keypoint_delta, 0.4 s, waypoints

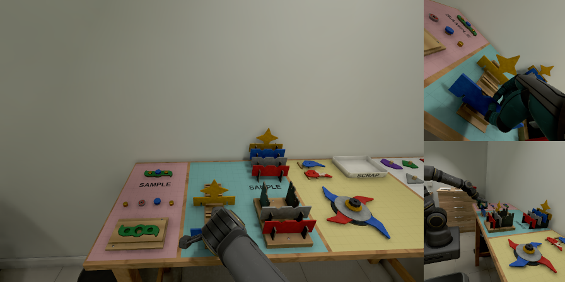R 15 481 332, 0 100 9, 7 -9 99, 0, tips 14 32 90, 16 45 92, 5 36 59. Base. Camera 528, 0 50 87, 100 0 0

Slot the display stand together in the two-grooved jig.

R542427518t503516490i503485489m500500496 B500500500
